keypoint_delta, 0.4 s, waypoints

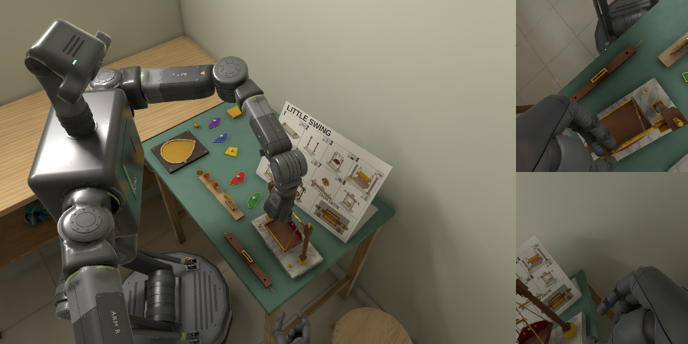R 84 962 320, -1 31 95, 100 -2 2, 15, tips 15 26 124, 15 68 125, 7 44 74, -10 40 66, -22 39 60. L 85 905 608, 47 82 34, 67 -57 47, 5, tips 15 -35 124, 24 -54 126, 6 -55 126, -10 -43 56, -22 -42 51. Base. Camera 1110, 0 77 63, 100 0 0

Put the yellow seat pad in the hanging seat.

R500500500496500500505500500t500500500i500500500m500500499r500501499l500500500 L500500500516486511484514489t500510500i500485499m500487499r500502506l501502505 B500500500
